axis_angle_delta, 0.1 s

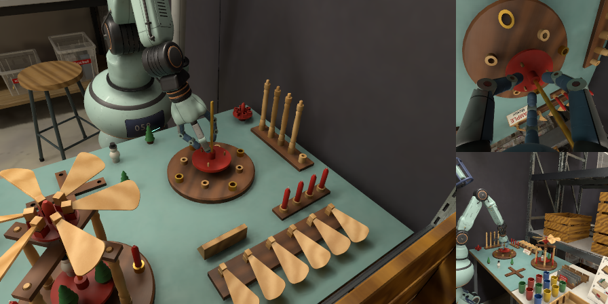R 393 50 899, 26 30 -92, 68 62 39, 37, tips 0 -25 147, 24 14 146, -24 14 147. Base. Camera 1016 -296 1432, -65 44 -62, 54 84 4

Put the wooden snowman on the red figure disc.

position: -0.9 -1.0 2.3; rotation: -0.62 0.34 0.71 0.7; gripper: 3.8; thumb: 0.0 -0.1 0.0; index: 0.0 0.0 0.0; middle: 0.0 0.0 0.0
base: 0.0 0.0 0.0
